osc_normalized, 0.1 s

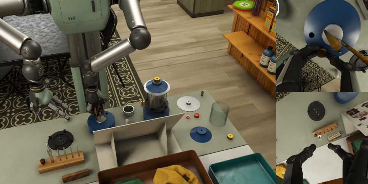R 563 -239 310, 0 -1 -100, 35 94 -1, 32, tips 0 -26 145, 23 103 129, 0 24 146, -23 103 129. L 346 -19 82, 1 -1 -100, 67 -74 1, 25, tips 0 21 144, 23 -15 145, 0 -21 146, -23 -95 136. Base. Camera 1524 -75 1146, -75 19 -63, 26 96 -2

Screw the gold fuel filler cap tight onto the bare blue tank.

[0.000, 0.000, 0.000, 0.000, 0.000, 0.000, 0.50, 0.000, 0.000, 0.000, 0.000, 0.000, 0.000, 0.000, 0.000, 0.000, 0.000, 0.000, 0.000, -0.008, 0.014, -0.001, -0.002, -0.008, -0.354, 0.86, 0.000, -0.017, -0.004, 0.000, 0.009, 0.001, 0.000, 0.000, 0.000, 0.000, 0.008, 0.010, 0.000, 0.000, 0.000]
